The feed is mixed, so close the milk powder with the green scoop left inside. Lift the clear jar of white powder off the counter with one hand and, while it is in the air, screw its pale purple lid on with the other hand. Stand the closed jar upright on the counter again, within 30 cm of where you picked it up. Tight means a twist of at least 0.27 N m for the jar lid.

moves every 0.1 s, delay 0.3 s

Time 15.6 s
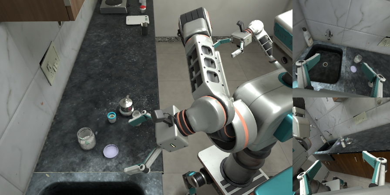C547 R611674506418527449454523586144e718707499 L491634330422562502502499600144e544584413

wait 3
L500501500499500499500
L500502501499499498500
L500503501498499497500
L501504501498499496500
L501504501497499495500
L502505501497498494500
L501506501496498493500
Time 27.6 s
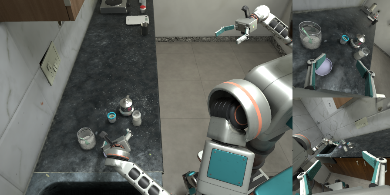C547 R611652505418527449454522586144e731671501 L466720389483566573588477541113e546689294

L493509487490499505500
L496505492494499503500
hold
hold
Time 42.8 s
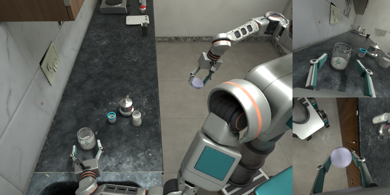C547 R575697467476597504403476492075e664631506 L429727384473526593596500528104e530701317

L494506521e493503516
L496503514e495503512
hold
hold
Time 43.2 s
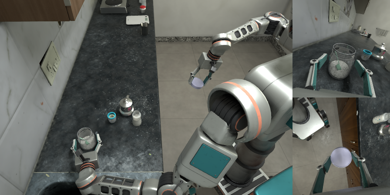C547 R575697467476597504403476492075e664631506 L426731395473526593596500528104e526702324

L500501501
L500500500500500500460
L500500500500500500460
L500500500500500500460
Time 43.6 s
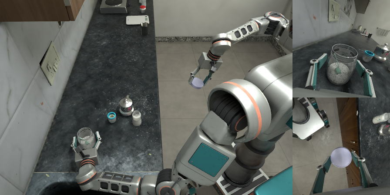C547 R575697467476597504403476492075e664631506 L425732399473526593596500528104e525703327

L500500500500500500460
L500500500500500500490
L500500500500500500490
L500500500500500500490
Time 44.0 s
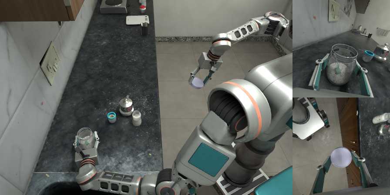C547 R575697467476597504403476492075e664631506 L425732399473526593596500528082e525703327

L500500500500500500490
hold
hold
hold
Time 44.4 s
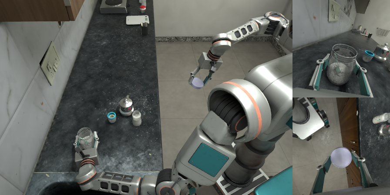C547 R575697467476597504403476492075e664631506 L425732399473526593596500528079e525703327

hold
hold
hold
R500500500500498500500 L501495501
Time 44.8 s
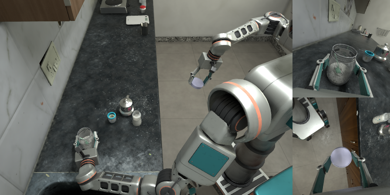C547 R575697467476597504403476492075e664631506 L425732399473526593596500528079e525703327

R500500500501496500500 L502488501500501500500
R500500500502491500500 L503474502499502500500
R500500500503487500500 L505460502499503500500
R500500500504482499500 L508447504499504500500
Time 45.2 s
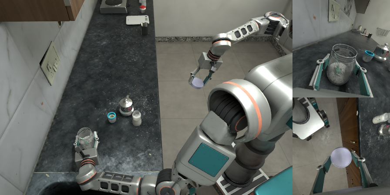C547 R575697467476597504403476492075e664631506 L425732399473526593596500528079e525703327

R500500500505479499500 L512440505499504500500e498489483
R500500500506477499500 L517440508499506499500
R500500500506476499500 L523445511499507499500
R500500500506476499500 L531455515499509499500
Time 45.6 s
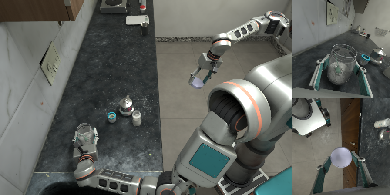C547 R575697467476597503405477479075e664629506 L426721399475527593597500526079e525701323

R500500500506476499500e499495499 L538464518499511499500
R500500500506476499500 L547475522499512499500
R500500500506475499500 L554483525498514499500
R500500500506475499500 L561491528498515499500e508502493
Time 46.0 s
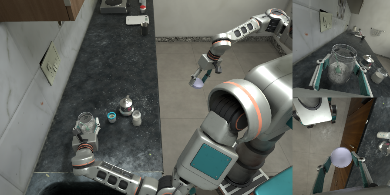C547 R575697467476597504414480454075e664626505 L432703402482529594598500519079e525697318

R500500500506476499500 L564496529497516499500e508502495
R500500500506476499500 L567499530497517499500e507503497
R500499500506476499500 L567500530497517499500
R500499500506476499500 L568500530497517498500
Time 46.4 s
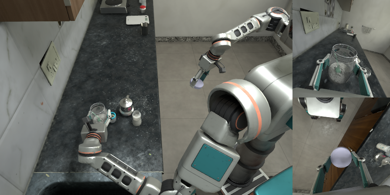C547 R575697467476597504430485431075e664624505 L449696410495531595600499505079e526696314

R500500500506476499500 L568500530497517498500
R500500500506476499500 L568500530497517498500
R500500501506476499500 L567500530497517499500e496501506
R500500500506477500500 L567500530497517499500
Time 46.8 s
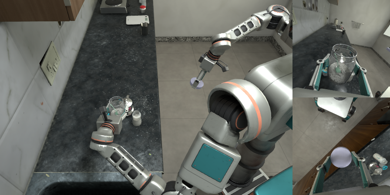C547 R575697467476597504451491413075e664622505 L470696420512534593599498488079e528697313

R501500500505479500500 L566501530497516499500
R501500500504482500500 L566504529497516499500
R500500500503486499500 L564509528497515498500
R500500500503490499500 L563514528498515498500e493507518
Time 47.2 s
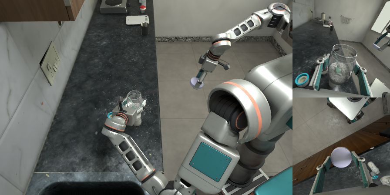C547 R575697467476597504476498403075e663619504 L492696430530537588595496470079e528697314

R500500500502493499500 L561519527498514499500e495509520
L559525526498514499500e498511522
L557530525498513499500e499511523
L556536525497513499500e501513524
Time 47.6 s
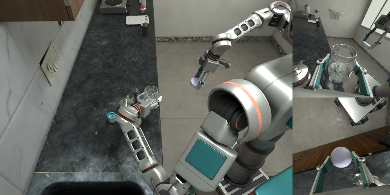C547 R575697467476597503493502400075e664617504 L513699440545540580588493454079e525698318

L554540525497512499500
L554540525498512500500
L553538524498511500500
L552532523498510500500e506515531
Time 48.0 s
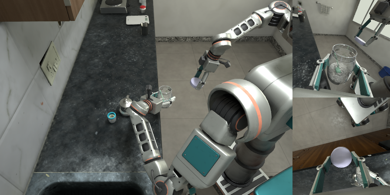C547 R575697467476597504497503400075e663617504 L531708448557541571580491441079e524701326

L550524523498510499500e507515533
L547513524498509500500e506513535
L545504523498508500500e504511535
L540496521498507500500
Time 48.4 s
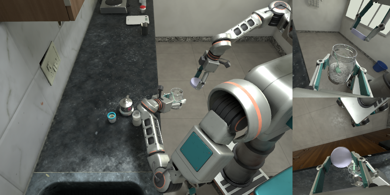C547 R575697467476597504497503400075e663617504 L549720456566542562572488431079e525706335

L535493518499506500500
L526492513499505500500
L518494509
L510496505
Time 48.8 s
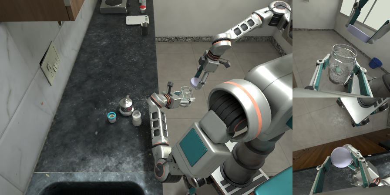C547 R575697467476597504497503400075e663617504 L563723464572543555565486425079e527710346

hold
hold
hold
hold
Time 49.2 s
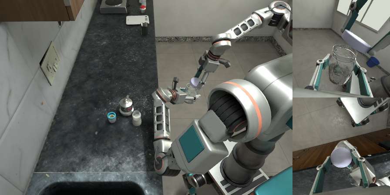C547 R575697467476597504497503400075e663617504 L571721468574544551562486423079e526711352

hold
hold
hold
hold
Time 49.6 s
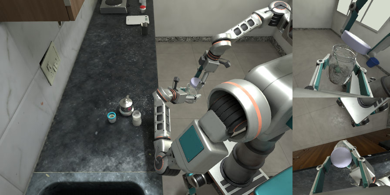C547 R575697467476597504497503400075e663617504 L571721468574544551562486423079e527711352

hold
hold
hold
hold
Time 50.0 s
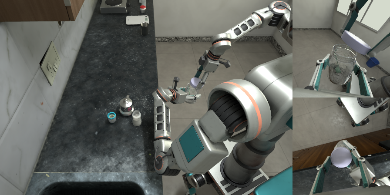C547 R575697467476597504497503400075e663617504 L571721468574544551562486423079e527711352

hold
hold
hold
hold
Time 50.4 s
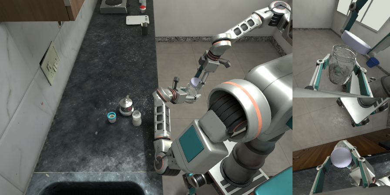C547 R575697467476597504497503400075e663617504 L571721468574544551562486423079e527711352

hold
hold
hold
hold
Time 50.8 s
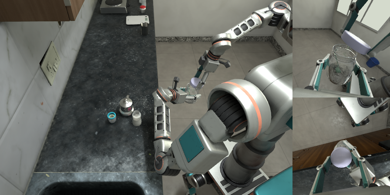C547 R575697467476597504497503400075e663617504 L571721468574544551562486423079e527711352

hold
hold
hold
hold
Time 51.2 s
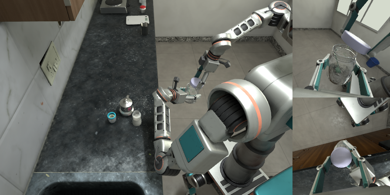C547 R575697467476597504497503400075e663617504 L571721468574544551562486423079e527711352

hold
hold
hold
hold
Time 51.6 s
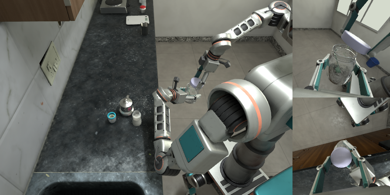C547 R575697467476597504497503400075e663617504 L571721468574544551562486423079e527711352

hold
hold
hold
hold
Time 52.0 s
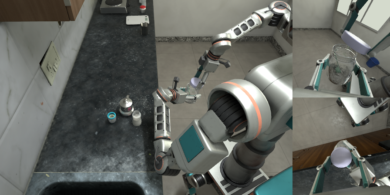C547 R575697467476597504497503400075e663617504 L571721468574544551562486423079e527711352

hold
hold
hold
hold
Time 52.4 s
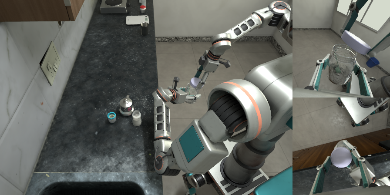C547 R575697467476597504497503400075e663617504 L571721468574544551562486423079e527711352

L502495502500500499500
L504490503
L505487502
L505487500
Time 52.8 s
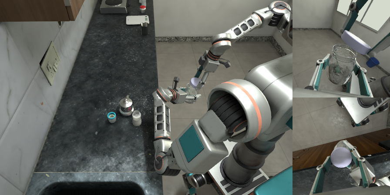C547 R575697467476597504497503400075e663617504 L571721468574544551562486423079e527711352

L505489496
L506492493501500500500
L506495491501501500500
L506497492502502501500e504501493
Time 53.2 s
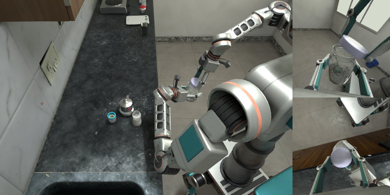C547 R575697467476597504497503400075e663617504 L572717469574543551562485423079e526711354

L503497495505503503500e501500497
L501497499508505505500e499499500
L499497502510506507500
L498496503512507508500
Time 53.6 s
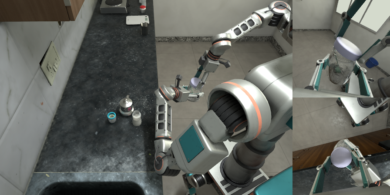C547 R575697467476597504497503400075e663617504 L574715466575543551561486422079e526711352

L498496503512507508500
L498496504512507508500
L498496504511506507500
L498496504509505505500
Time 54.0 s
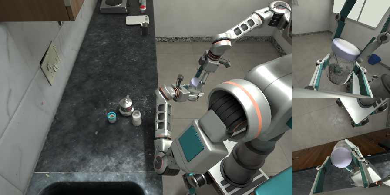C547 R575697467476597503497502400075e663617504 L574714467575543551557498418079e526710352

L498496504506503503500
L498495504
hold
hold
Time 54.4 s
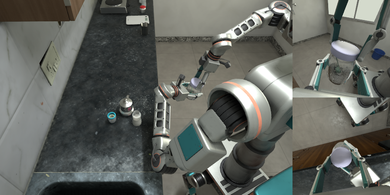C547 R575697467476597503497503400075e664617504 L573713468575543551551512415079e523709354

hold
hold
hold
hold
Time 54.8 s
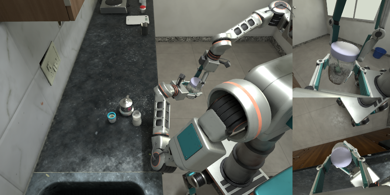C547 R575696467476597504496503400075e664617504 L573713469575543551550515415079e523709355

hold
R501502499497510500500 L500499500
R501503499494522501500
R501503499490539501500e500517503 L499500500501499500500
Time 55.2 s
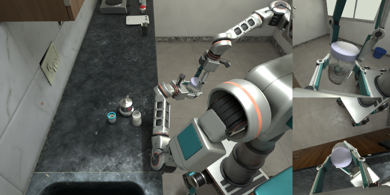C547 R575696467476597504496503400075e664617504 L573712469575543551550515415079e523709355

R500503499486553502500 L499499500501497500500
R500502499484562502500 L499499500501496500500
R501502500482566503500 L499498501501495500500
R501502500482568503500 L500498501502495499500
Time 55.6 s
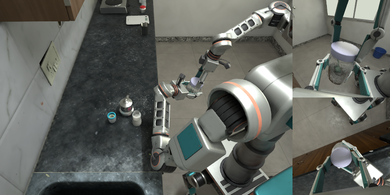C547 R575696467475597504478499403075e664618504 L573712469575543551550515415079e523708355

R501502499482568503500e502526503 L500499501502495499500
R501502499482568502500 L500499500503494499500
R500502499482568503500 L499498500503493499500
R500502499482568503500 L499498500503493499500
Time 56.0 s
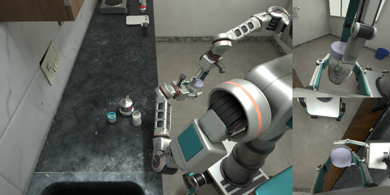C547 R575696467475597505421483441075e664625505 L573712469572543555554516417079e524709353

R501502499482568503500e501530500 L500498501503492499500
R501502499482568503500 L500499501502492499500e518507487
R501502499482568503500 L500499501502491499500
R500502499482568503500 L499499500502491499500
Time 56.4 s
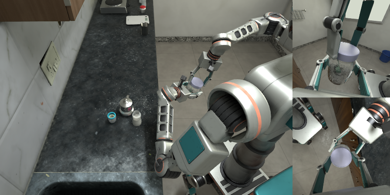C547 R575696467476597505404475515075e664632506 L572712469568541561560518422079e527711349

R500502499482568503500 L499498501502491499500
R500502499483568503500e499531495 L499498500502491499500
R500502499483568503500e501523497 L499498501503491499500
R501502499483568503500e501515498 L500498501502491498500
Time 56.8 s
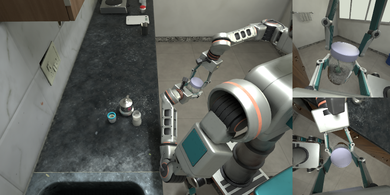C547 R575696467476597504442483580075e664641505 L572712470562540568567520428079e533713345

R501502499483568503500e501507499 L500498501502491498500
R500502499484568503500e500505499 L500498500502492498500
R500502499484569503500e501503500 L499499500502492498500
R500502499484569503500e500501500 L499498500501492498500
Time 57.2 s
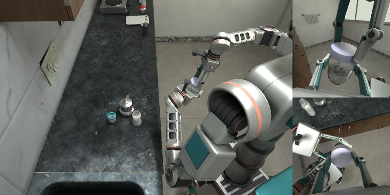C547 R575696467476597503513500599075e663648504 L572712470555538575573522436079e539715341

R500502500484569503500e501503500 L499498500501492499500
R501502500484568503500e501502500 L499498500501493499500
R501502500484568503500e500500500 L499498500501493499500
R501502499484568503500e501498501 L499499500501494499500
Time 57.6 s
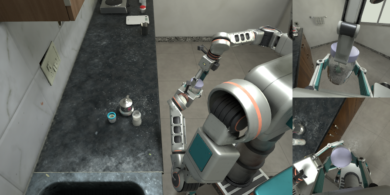C547 R575696467476597503576517562075e663649504 L572712470548535580579522443079e545717338

R501503500483568503500e501502500 L499499500500494499500
R501502500483568502500e500504499 L499499500500495499500
R501502500484567502500 L500499500500496499500
R501502500486558502500
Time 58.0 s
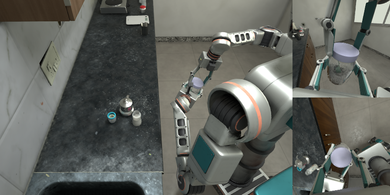C547 R575696467476597503596524490075e664649504 L572711470542533585583523450079e551718335

R500502499489547501500 L499499500500498499500
R500502500493530501500 L499499500
R500502500496517500500
hold
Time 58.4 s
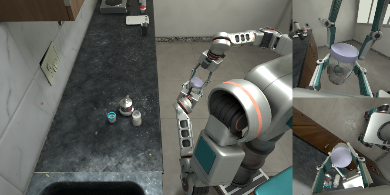C547 R575696467476597503564519426075e663651503 L572711470539532586585523453079e555718334

hold
hold
hold
hold
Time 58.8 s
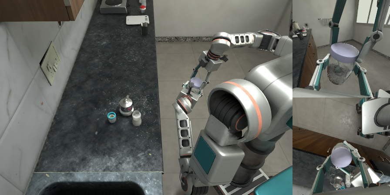C547 R575696467476597503545514412075e663654502 L572711470540533586585523452079e554718335

hold
hold
hold
hold
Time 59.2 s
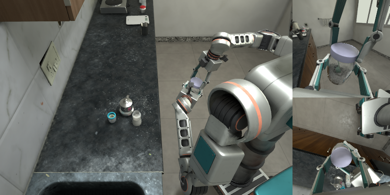C547 R575696467476597503545514412075e663654502 L572711470540533586585523452079e553718335

hold
hold
hold
hold
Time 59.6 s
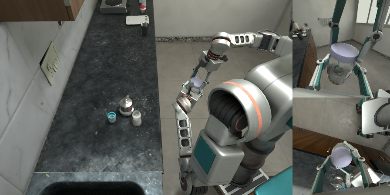C547 R575696467476597503545514412075e663654502 L572711470540533586585523452079e553718335

hold
hold
hold
hold
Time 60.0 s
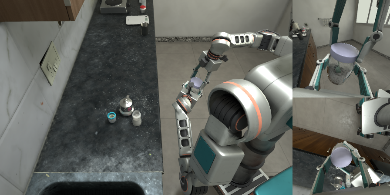C547 R575696467476597503545514412075e663654502 L572711470540533586585523452079e553718335

hold
hold
hold
hold
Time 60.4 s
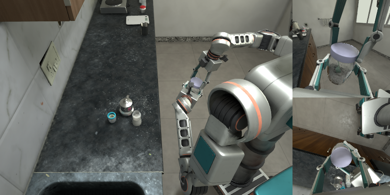C547 R575696467476597503545514412075e663654502 L572711470540533586585523452079e553718335

hold
hold
hold
hold
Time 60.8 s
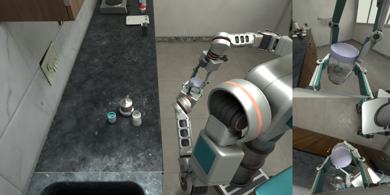C547 R575696467476597503545514412075e663654502 L572711470540533586585523452079e553718335

hold
hold
hold
hold
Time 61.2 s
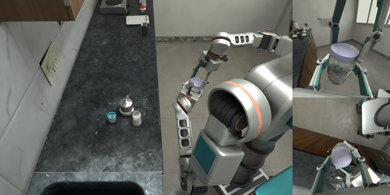C547 R575696467476597503545514412075e663654502 L572711470540533586585523452079e553718335

hold
hold
hold
hold
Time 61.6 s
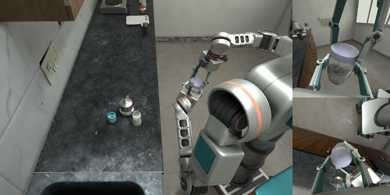C547 R575696467476597503545514412075e663654502 L572711470540533586585523452079e553718335

hold
hold
hold
R501502500499504500536
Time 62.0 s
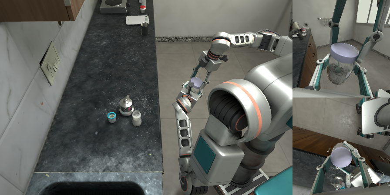C547 R575696467476597503545514412075e663654502 L572711470540533586585523452079e553718335

hold
hold
hold
R500500499
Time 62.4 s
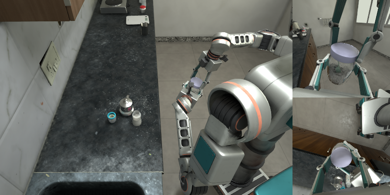C547 R575696467476597503545514412075e663654502 L572711470540533586585523452079e553718335

hold
R500500499500500500500
hold
hold
